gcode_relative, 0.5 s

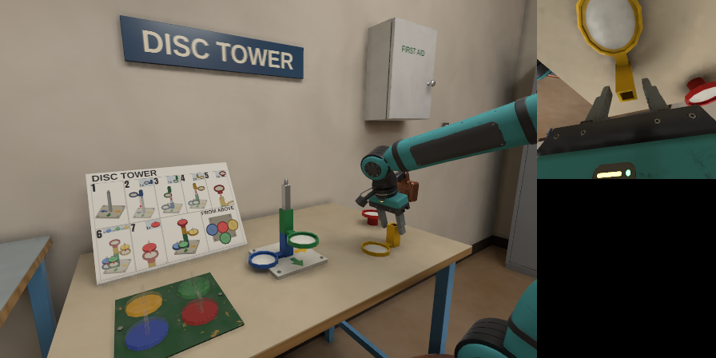R 372 13 64, 4 -34 -94, 99 12 0, 53. Camera -235 631 369, 93 -31 -18, -32 -95 -2

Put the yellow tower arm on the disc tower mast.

G91 G1 X0.4 Y-1.0 Z-4.1
